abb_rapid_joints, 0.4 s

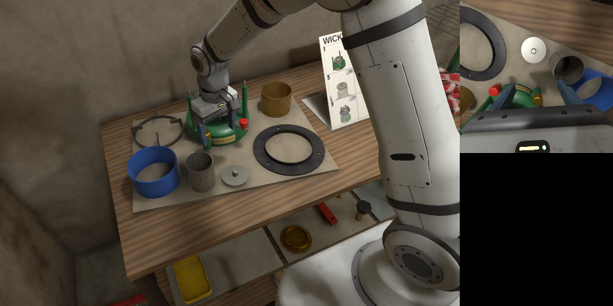R joints -19 28 106 0 45 4, 551 166 149, 1 0 -100, -27 96 0, 85. Torso joints 478. Base. Camera -30 349 697, 65 -24 -72, -39 -92 -5
MoveAbsJ [-18.8,28.4,105.6,-0.5,45.3,3.6], vmax, fine, tool0;
g_MoveTo 85.4;
Set_torso [477.9];
Set_base [0.0,0.0,0.0];

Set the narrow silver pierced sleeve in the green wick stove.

MoveAbsJ [-27.1,28.5,106.7,-0.5,44.2,9.6], vmax, fine, tool0;
g_MoveTo 91.9;
Set_base [-0.2,0.0,0.0];
